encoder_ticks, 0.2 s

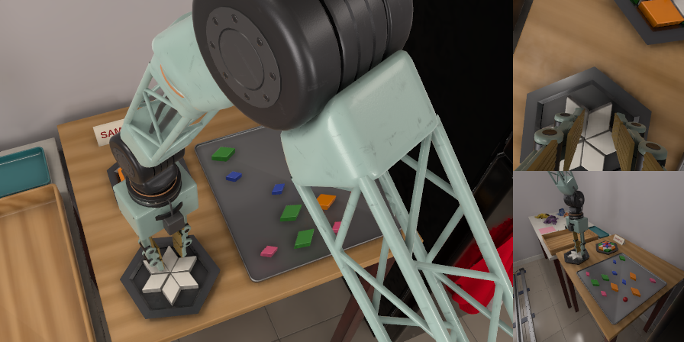R joints -21 40 111 0 29 6, 703 260 53, 0 0 -100, 26 -97 0, 40. Torso joints 149. Camera 184 319 1026, 53 -25 -81, -38 -92 4
1809,2509,3309,2051,2374,2115,40,149

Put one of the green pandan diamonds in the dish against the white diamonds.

1811,2503,3311,2051,2379,2141,40,149
